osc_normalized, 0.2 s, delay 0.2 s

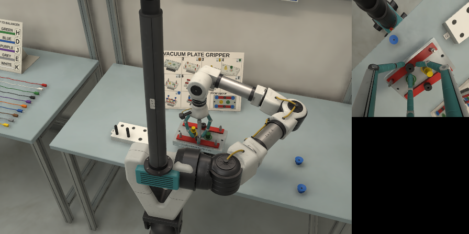R 400 -64 116, 0 0 -100, 97 24 0, 36, tips 0 -24 199, 21 12 199, -21 12 199. Base. Camera -662 -225 1246, 71 17 -68, 22 -98 -2

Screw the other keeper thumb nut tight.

[0.000, 0.005, 0.004, 0.003, 0.000, 0.422, 0.68, 0.000, -0.003, 0.000, -0.007, -0.001, 0.000, 0.002, -0.001, 0.000, 0.000, 0.000, 0.000]
